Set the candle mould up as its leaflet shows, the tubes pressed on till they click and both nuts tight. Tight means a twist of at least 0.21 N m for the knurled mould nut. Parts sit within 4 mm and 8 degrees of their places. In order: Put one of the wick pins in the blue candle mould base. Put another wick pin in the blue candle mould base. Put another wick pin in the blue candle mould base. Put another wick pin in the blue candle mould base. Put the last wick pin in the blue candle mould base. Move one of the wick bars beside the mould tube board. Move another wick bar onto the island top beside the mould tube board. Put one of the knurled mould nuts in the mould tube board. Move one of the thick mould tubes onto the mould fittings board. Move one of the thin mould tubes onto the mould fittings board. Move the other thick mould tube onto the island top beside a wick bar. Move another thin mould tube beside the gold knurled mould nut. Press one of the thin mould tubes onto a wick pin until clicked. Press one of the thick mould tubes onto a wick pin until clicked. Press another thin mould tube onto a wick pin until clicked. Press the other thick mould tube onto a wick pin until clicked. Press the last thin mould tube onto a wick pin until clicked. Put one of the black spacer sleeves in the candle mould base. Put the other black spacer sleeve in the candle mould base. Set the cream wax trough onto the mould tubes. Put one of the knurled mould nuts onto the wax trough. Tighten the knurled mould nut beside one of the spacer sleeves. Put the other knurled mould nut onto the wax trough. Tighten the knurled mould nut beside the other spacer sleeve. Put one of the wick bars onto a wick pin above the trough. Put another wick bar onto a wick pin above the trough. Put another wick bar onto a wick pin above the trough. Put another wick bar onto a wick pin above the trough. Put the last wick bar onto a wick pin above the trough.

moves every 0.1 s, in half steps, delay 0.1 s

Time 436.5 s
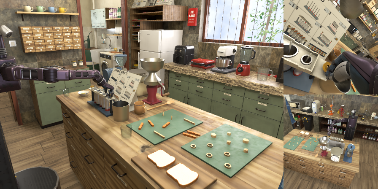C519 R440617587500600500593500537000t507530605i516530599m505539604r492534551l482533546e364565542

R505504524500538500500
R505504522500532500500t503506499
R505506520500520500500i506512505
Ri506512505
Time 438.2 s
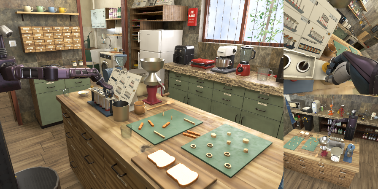C519 R439617588501600501599499512011t508520605i517535596m505552605r491534553l482533548e365564543

Rt502497499i505537509l500500501
Rt502500499i505541509m500502500
Rt502501499i504546508m500497500r500500501l500501501
Ri502549506
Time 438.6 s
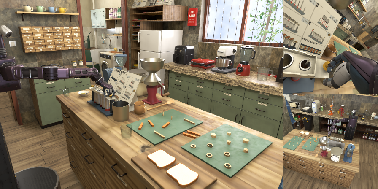C519 R439616589501600501599499512024t510515605i518540597m505564605r492534554l482532549e365564543

R516512505498500502500t501501500i500550504
R518514509496486502500t501501500i499550503m500498500
R519516513496472502500m500497500l501500500
R517518511498458502500t501501500i499549502
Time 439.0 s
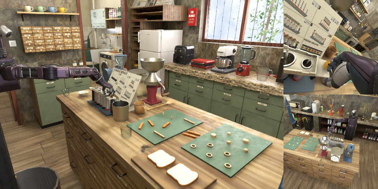C519 R439615589501600501598499518025t511516605i517544600m504564606r492534555l482533550e365564543

R516522509498452502500t501501500i498548501m501495499
R514522509498440502500i499547501
R511522513498430500500i500547501
R511522517498424500500i501547501m502494498
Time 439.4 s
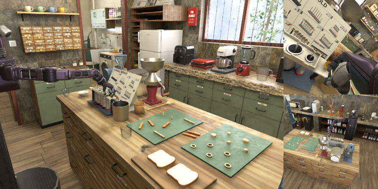C519 R440615588500600501587499550024t512517605i517545601m503563606r492534555l482533550e365566542

R509520518498424502500i502547501m503494498
R507518524498434502500i503548501
R503518528498450502500
R498516532498468500500i504548502m503495499
